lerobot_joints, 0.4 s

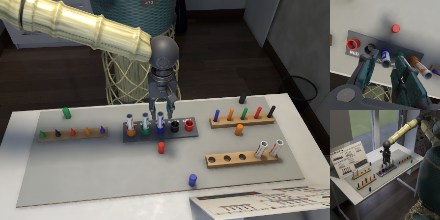R joints 112 37 61 117 99 69 -95, 642 -89 133, 0 0 -100, -20 -98 0, 39. Torso joints 660. Camera 1170 -268 781, -61 22 -76, 32 95 2
{"j1.pos": 111.5, "j2.pos": 37.1, "j3.pos": 61.2, "j4.pos": 116.6, "j5.pos": 99.4, "j6.pos": 69.1, "j7.pos": -94.9, "grip.pos": 35, "t1.pos": 660.5}

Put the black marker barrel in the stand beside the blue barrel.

{"j1.pos": 112.4, "j2.pos": 31.9, "j3.pos": 64.3, "j4.pos": 110.4, "j5.pos": 104.1, "j6.pos": 71.5, "j7.pos": -96.5, "grip.pos": 35, "t1.pos": 660.9}
